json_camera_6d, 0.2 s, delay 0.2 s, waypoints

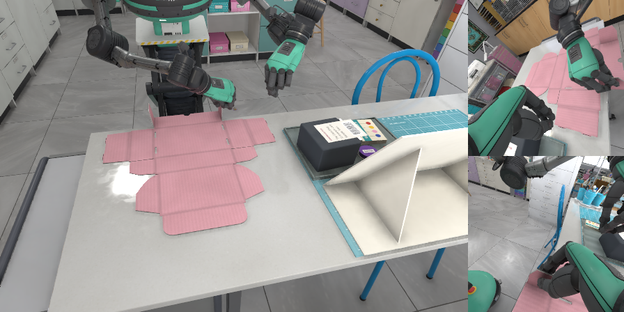R -39 -166 930, -3 41 91, 97 -20 12, 0, tips 15 36 125, 24 51 126, 6 51 125, -10 40 66, -21 39 60. L 110 -179 821, -2 75 66, 61 -51 60, 0, tips 14 -41 124, 24 -49 125, 6 -50 125, -10 -41 60, -21 -40 55. Base. Camera 1284, 2 -76 -65
{"right": {"position": [-0.039, -0.166, 0.930], "rotation": [-0.233, -0.890, 0.391, 0.972, -0.202, 0.120], "gripper": 0.000, "thumb": [0.015, 0.036, 0.125], "index": [0.024, 0.051, 0.126], "middle": [0.006, 0.051, 0.125], "ring": [-0.010, 0.040, 0.066], "little": [-0.021, 0.039, 0.060]}, "left": {"position": [0.110, -0.179, 0.821], "rotation": [-0.789, -0.419, 0.449, 0.614, -0.510, 0.603], "gripper": 0.000, "thumb": [0.014, -0.041, 0.124], "index": [0.024, -0.049, 0.125], "middle": [0.006, -0.050, 0.125], "ring": [-0.010, -0.041, 0.060], "little": [-0.021, -0.040, 0.055]}, "base": [0.000, 0.000, 0.000]}

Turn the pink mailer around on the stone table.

{"right": {"position": [-0.035, -0.163, 0.927], "rotation": [-0.186, -0.898, 0.400, 0.983, -0.168, 0.081], "gripper": 0.000, "thumb": [0.018, 0.060, 0.114], "index": [0.020, 0.038, 0.121], "middle": [0.005, 0.041, 0.120], "ring": [-0.010, 0.040, 0.061], "little": [-0.020, 0.039, 0.056]}, "left": {"position": [0.108, -0.179, 0.824], "rotation": [-0.791, -0.341, 0.508, 0.610, -0.507, 0.608], "gripper": 0.000, "thumb": [0.015, -0.043, 0.123], "index": [0.024, -0.049, 0.125], "middle": [0.006, -0.048, 0.124], "ring": [-0.010, -0.041, 0.060], "little": [-0.021, -0.040, 0.055]}, "base": [0.000, 0.000, 0.000]}
